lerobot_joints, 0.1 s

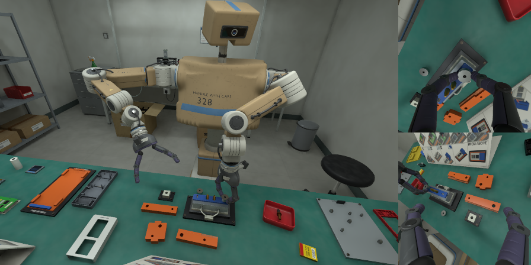R joints 94 66 -106 128 -33 -14 -142, 411 -205 160, 46 54 -71, 36 -84 -40, 126, tips 0 -84 140, 0 84 141. L joints 105 -9 -125 70 -58 25 34, 433 58 91, 0 0 -100, 74 67 0, 21, tips 0 19 145, 0 -18 145. Torso joints 509. Base. Camera 903 9 641, -85 -10 -51, -14 99 3
{"right_j1.pos": 94.0, "right_j2.pos": 66.0, "right_j3.pos": -106.2, "right_j4.pos": 128.5, "right_j5.pos": -33.4, "right_j6.pos": -13.9, "right_j7.pos": -142.3, "right_grip.pos": 100, "right_thumb_x.pos": 0.0, "right_thumb_y.pos": -84.5, "right_thumb_z.pos": 139.7, "right_index_x.pos": 0.0, "right_index_y.pos": 83.8, "right_index_z.pos": 140.7, "left_j1.pos": 104.9, "left_j2.pos": -8.9, "left_j3.pos": -125.4, "left_j4.pos": 69.6, "left_j5.pos": -58.2, "left_j6.pos": 25.2, "left_j7.pos": 33.7, "left_grip.pos": 16, "left_thumb_x.pos": 0.0, "left_thumb_y.pos": 19.0, "left_thumb_z.pos": 145.0, "left_index_x.pos": 0.0, "left_index_y.pos": -18.3, "left_index_z.pos": 145.4, "t1.pos": 508.7, "forward.pos": 0.0, "left.pos": 0.0, "turn_left.pos": 0.0}

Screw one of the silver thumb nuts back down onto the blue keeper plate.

{"right_j1.pos": 94.1, "right_j2.pos": 66.0, "right_j3.pos": -106.2, "right_j4.pos": 128.6, "right_j5.pos": -33.5, "right_j6.pos": -13.9, "right_j7.pos": -142.1, "right_grip.pos": 100, "right_thumb_x.pos": 0.0, "right_thumb_y.pos": -84.5, "right_thumb_z.pos": 139.7, "right_index_x.pos": 0.0, "right_index_y.pos": 84.2, "right_index_z.pos": 140.7, "left_j1.pos": 105.6, "left_j2.pos": -9.2, "left_j3.pos": -126.8, "left_j4.pos": 70.2, "left_j5.pos": -56.6, "left_j6.pos": 26.1, "left_j7.pos": 4.3, "left_grip.pos": 5, "left_thumb_x.pos": 0.0, "left_thumb_y.pos": 0.0, "left_thumb_z.pos": 136.3, "left_index_x.pos": 0.0, "left_index_y.pos": 10.4, "left_index_z.pos": 132.0, "t1.pos": 508.2, "forward.pos": -0.1, "left.pos": 0.0, "turn_left.pos": 0.0}
